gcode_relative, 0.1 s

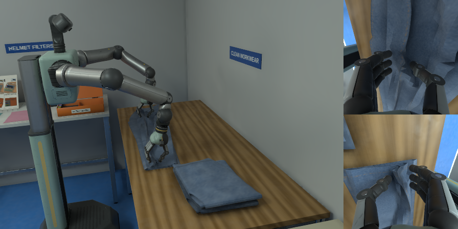R 487 -449 847, -27 0 -96, -96 0 27, 39, tips 0 -30 145, 23 27 147, 0 27 147, -23 27 147. L 527 248 853, -26 0 -96, 96 0 -26, 39, tips 0 29 145, 23 -28 147, 0 -28 147, -23 -27 147. Base. Camera 294 -1874 1558, 19 93 -32, 98 -21 -5

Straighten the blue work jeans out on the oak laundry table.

T1 G91 G1 X-1.6 Y-0.1 Z-4.5 A0.0 B-1.0 C0.2 S39.4
T2 G91 G1 X-1.7 Y0.7 Z-4.6 A0.2 B-0.9 C0.0 S39.2
